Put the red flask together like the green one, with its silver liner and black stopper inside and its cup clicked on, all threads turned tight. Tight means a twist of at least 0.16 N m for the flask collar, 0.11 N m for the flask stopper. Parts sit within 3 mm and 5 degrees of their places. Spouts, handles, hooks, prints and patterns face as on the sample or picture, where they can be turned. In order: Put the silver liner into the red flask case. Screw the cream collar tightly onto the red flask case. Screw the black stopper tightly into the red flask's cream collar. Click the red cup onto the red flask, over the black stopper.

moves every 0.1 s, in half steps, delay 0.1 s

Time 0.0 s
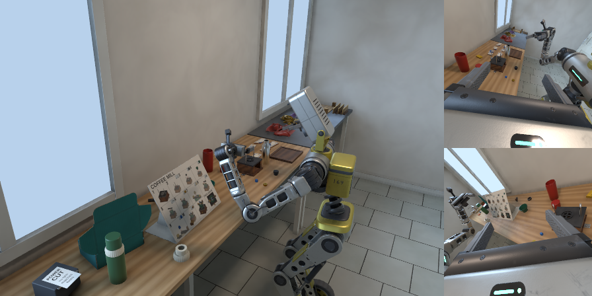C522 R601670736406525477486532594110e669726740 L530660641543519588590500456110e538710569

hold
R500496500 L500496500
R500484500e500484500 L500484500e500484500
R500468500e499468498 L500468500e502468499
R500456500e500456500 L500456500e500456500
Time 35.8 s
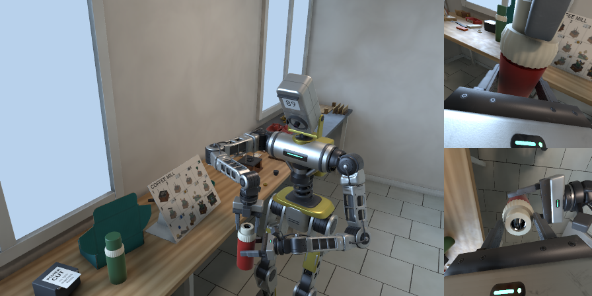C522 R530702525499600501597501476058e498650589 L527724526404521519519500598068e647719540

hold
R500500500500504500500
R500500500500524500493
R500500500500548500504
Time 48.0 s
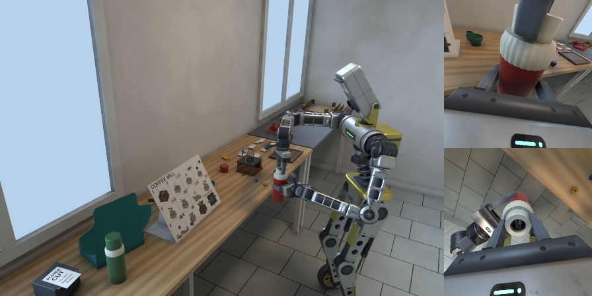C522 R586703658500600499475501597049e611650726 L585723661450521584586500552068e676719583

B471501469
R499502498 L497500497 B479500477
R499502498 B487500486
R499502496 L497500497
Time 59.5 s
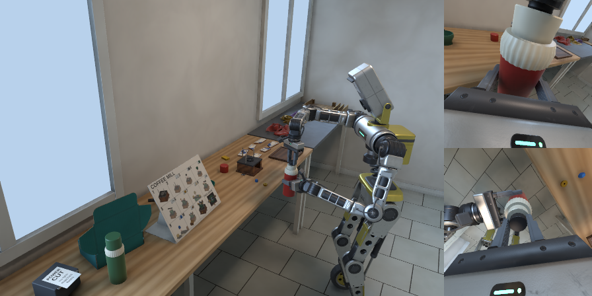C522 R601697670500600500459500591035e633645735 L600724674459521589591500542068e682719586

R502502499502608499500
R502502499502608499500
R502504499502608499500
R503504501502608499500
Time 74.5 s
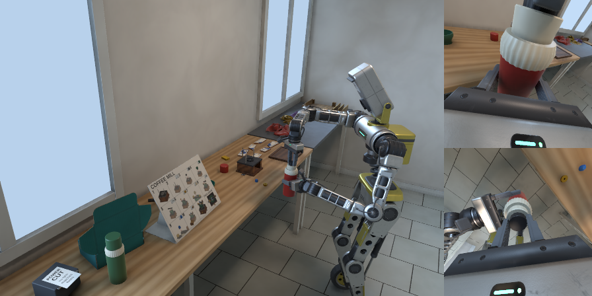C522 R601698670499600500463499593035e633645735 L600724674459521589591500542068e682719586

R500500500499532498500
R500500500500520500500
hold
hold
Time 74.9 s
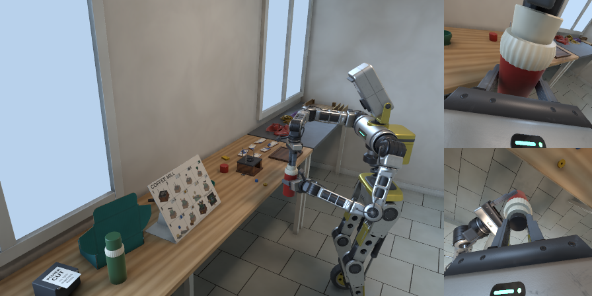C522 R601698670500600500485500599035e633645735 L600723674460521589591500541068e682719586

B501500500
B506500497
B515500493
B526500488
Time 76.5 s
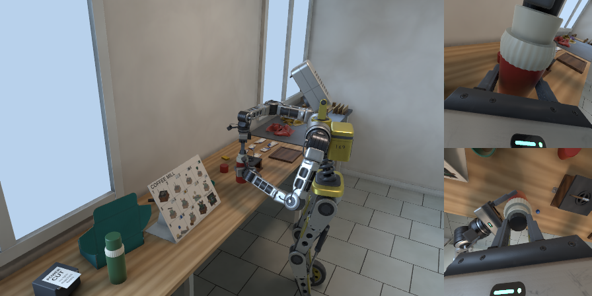C522 R536698708500600500508500600034e582645764 L535724712482521596598500518068e595719607

B534500484
L499498498 B523500488
B513500494
hold
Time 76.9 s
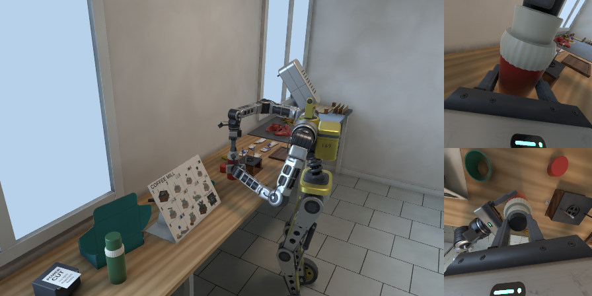C522 R523698718500600500513500599034e571645771 L522724722487521597599500513068e576719614

hold
hold
R500500500
hold
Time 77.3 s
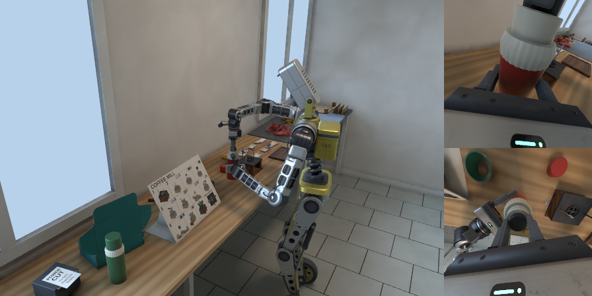C522 R522698719500600500514500599034e571645772 L522723722487521597599500513068e576719615

hold
hold
R500500500500500500517 L500500500500500500500
hold
hold
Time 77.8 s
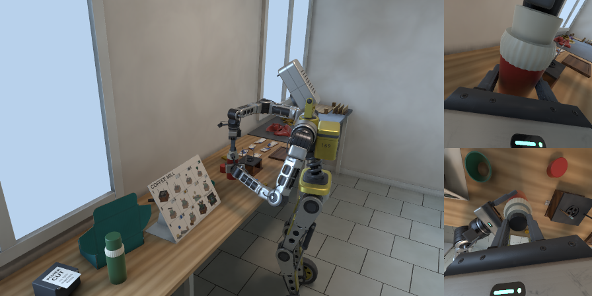C522 R522698719500600500513500599035e571645772 L521723722487521597599500513068e575719615

hold
R500492500
R500476500
R503464508500500500507
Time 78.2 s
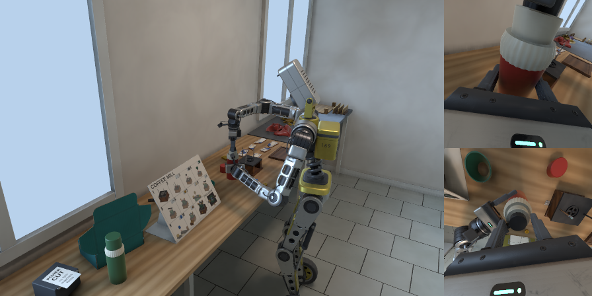C522 R522698719500600500514500599051e571645772 L521724722487521597599500513068e575719615

R506462525
R512476553500498500516
R517498581501496502500
R519518593501496502515
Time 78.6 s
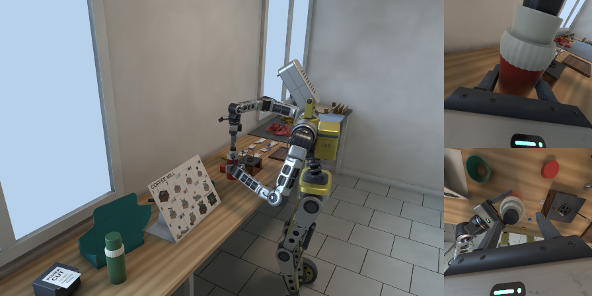C522 R523690724500600500513500599074e573642776 L521724722487521597599500513068e575719615

R513532587501496502500
R499546572501496502500
R485560556501496502500
R471572539
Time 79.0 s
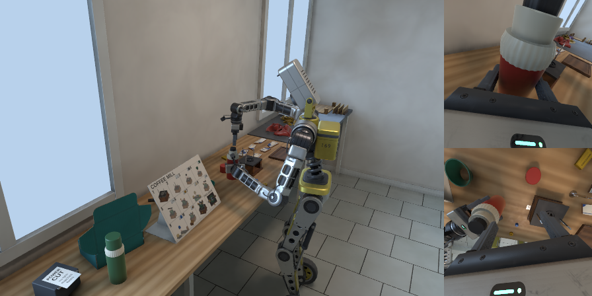C522 R525695741498600501510500599089e582646788 L521724722487521597599500513068e575719615

R460584526501496502500
R455592517
R455594515499496503500
R459592522499496503500
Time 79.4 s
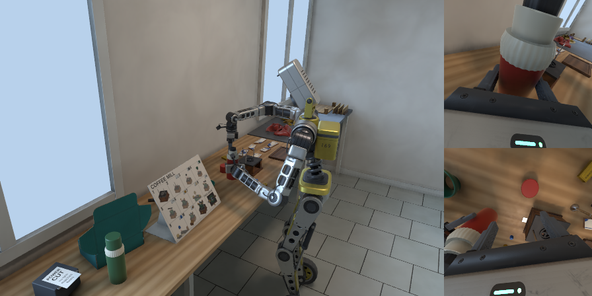C522 R517715750497600501507500600089e581655787 L521724722487521597599500513068e575719615

R468588536501496504500
R479580545501496504500
R488568546
R494548538501498502500
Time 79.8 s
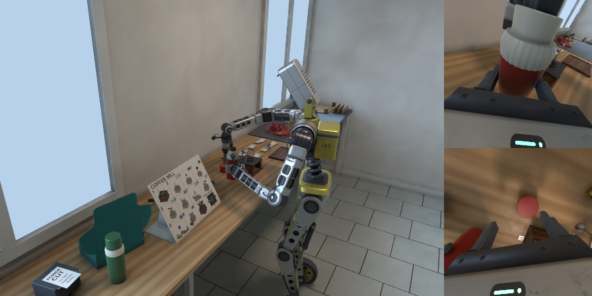C522 R510734757496600500504500600089e579664782 L521724722487521597599500513068e575719615

R497524522
R499508509
hold
hold
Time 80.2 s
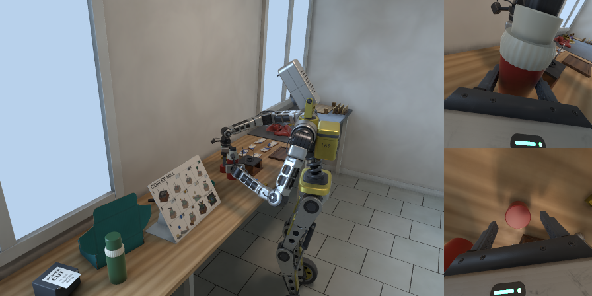C522 R510741763495600501503500600089e579667782 L521724722487521597599500513068e575719615

hold
hold
R502498499
hold
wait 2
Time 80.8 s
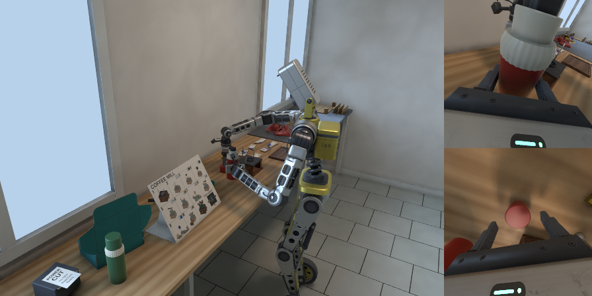C522 R510741762495600501503500600089e579667782 L521724722487521597599500513068e575719615

R500506500
R502514499
R502526499
R500534500
R502540499
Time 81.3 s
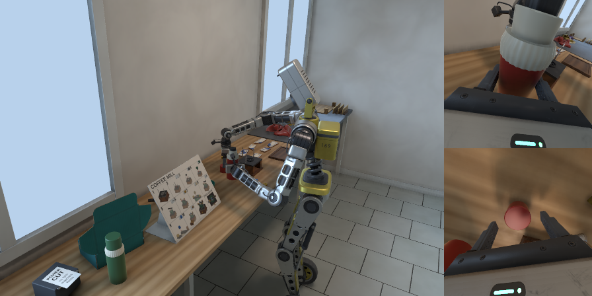C522 R510744763495600501503500600089e579669782 L521724722487521597599500513068e575719615

R500538500
R500530500
R500518500
hold
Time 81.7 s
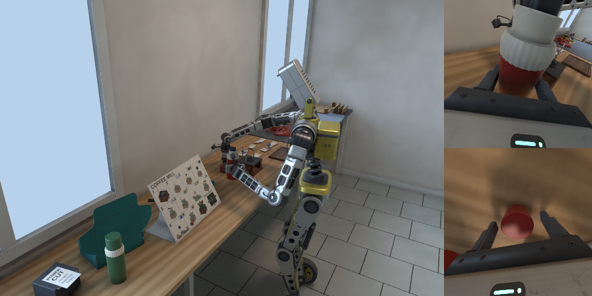C522 R510751763495600501503500600089e579673779 L521724722487521597599500513068e575719615

hold
R500500500500500500460
R500500500500500500460
R502500499500500500466
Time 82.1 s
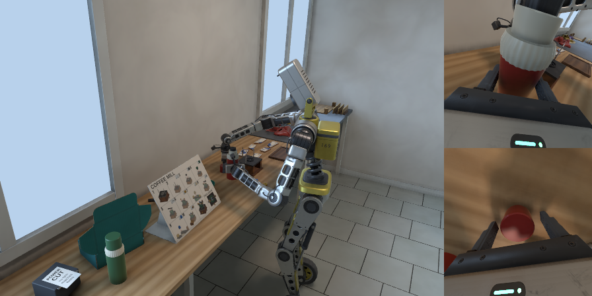C522 R510753763495600501503499600075e579673779 L521724722487521597599500513068e575719615

hold
hold
hold
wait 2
R500486500 L500518500
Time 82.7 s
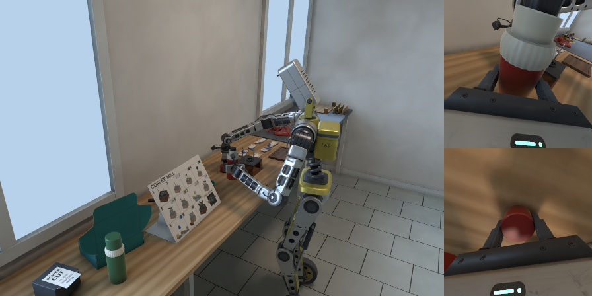C522 R510753762495600501503499600057e579673779 L521724722487521597599500513068e575719615

R499468498 L497536499
R500444494498496501500 L500534500
R504424486500492500500 L500524500
R509410471500486500500 L500520500
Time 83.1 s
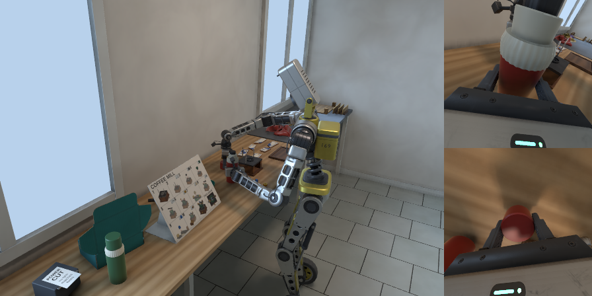C522 R510744762495600500501500600057e579670781 L521730722487521597599500513068e577720616

R512406460500480500500 L499520498
R512404456500476500500 L499516498
R512404456499476498500 L500512500
R512404454499476498500e493446498 L500508500
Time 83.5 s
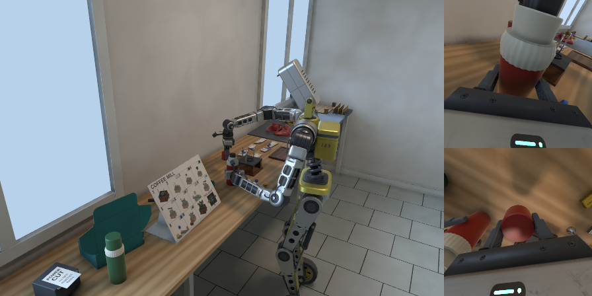C522 R513723753494600500486499599057e580660785 L521734722487521597599500513068e578720617

R511406452499476498500e492446494 L500504500
R514412449502476499500e492456490
R515420444500476500500
R519440432499476498500
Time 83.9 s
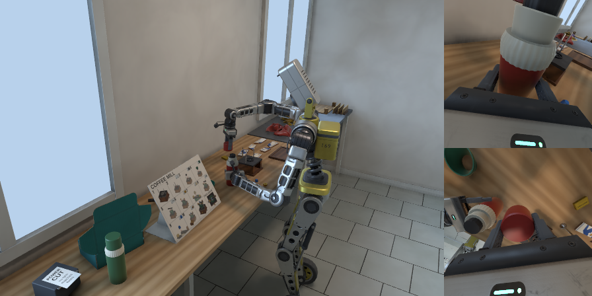C522 R515705744495600499470499596057e578650784 L521735722487521597599500513068e578720617

R522460421500476500500
R522482416500478500500
R520498421500482500500
R514516442500486500500
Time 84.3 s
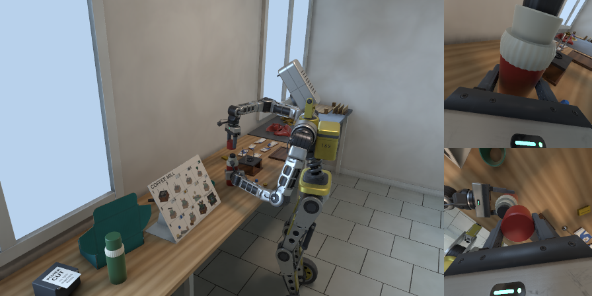C522 R520696727495600498454499589057e574645778 L521735722487521597599500513068e578721617

R507528466500492500500
R504534486
R501534496 L502504499
R500524500
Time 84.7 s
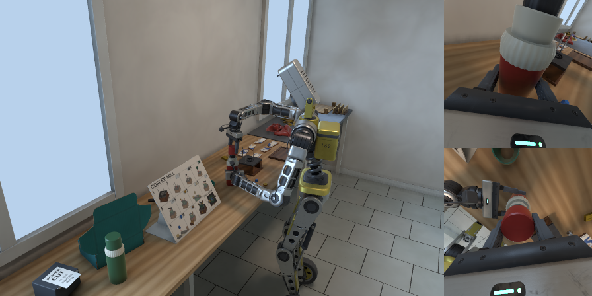C522 R522701719495600498448499585057e572647774 L521735722487521597599500513068e578721617

R500512500
R500506500
hold
hold
